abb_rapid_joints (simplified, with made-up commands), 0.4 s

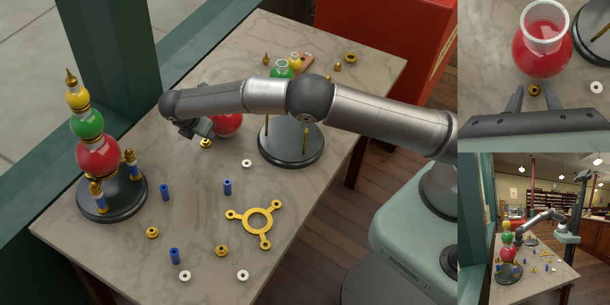R joints -42 68 -22 55 -7 67 110, 651 265 57, 12 -46 -88, -97 -26 0, 39. Torso joints 439. Base. Camera -106 814 1085, 49 -41 -77, -67 -74 -3
MoveAbsJ [-41.8,67.9,-22.0,55.2,-6.9,67.5,109.7], v10, fine, tool0;
g_MoveTo 39.0;
Set_torso [438.9];
Set_base [0.0,0.0,0.0];

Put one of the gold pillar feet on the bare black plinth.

MoveAbsJ [-41.8,68.0,-22.0,55.2,-6.9,67.2,109.8], v10, fine, tool0;
Set_base [0.1,-0.1,0.0];
